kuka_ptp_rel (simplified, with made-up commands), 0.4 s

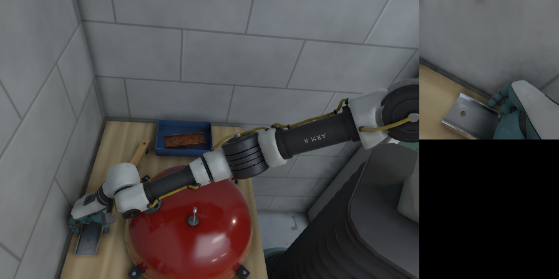R joints 20 43 41 38 -33 25, 425 -688 16, 17 11 -98, 62 -78 2, 46, tips 15 5 124, 15 87 125, 6 44 74, -10 40 66, -22 39 59. Torso joints 433. Base. Camera 533 -285 808, -58 -33 -74, -59 80 11

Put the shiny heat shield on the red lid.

PTP_REL {A1 0.11, A2 -0.05, A3 -0.36, A4 0.23, A5 0.18, A6 -0.35}
GRIP(36.2)
SET_thumb({thumb_x 0.5, thumb_y 3.7, thumb_z -0.1})
SET_index({index_x 0.0, index_y -5.7, index_z 0.0})
